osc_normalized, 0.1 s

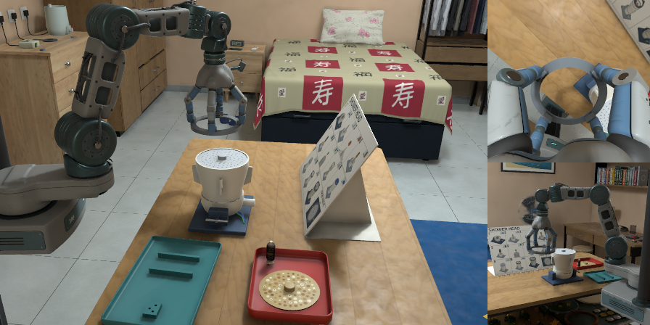R 528 263 226, 1 1 -100, -13 -99 -1, 127, tips 0 -72 157, 73 0 158, 0 73 158, -73 0 158. Base. Camera 554 -1037 675, 4 91 -41, 100 -4 1

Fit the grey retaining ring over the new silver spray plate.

[0.015, -0.146, 0.012, 0.000, 0.000, 0.000, -0.39, 0.000, 0.000, 0.000, 0.000, 0.000, 0.000, 0.000, 0.000, 0.000, 0.000, 0.000, 0.000, 0.000, 0.000, 0.000]
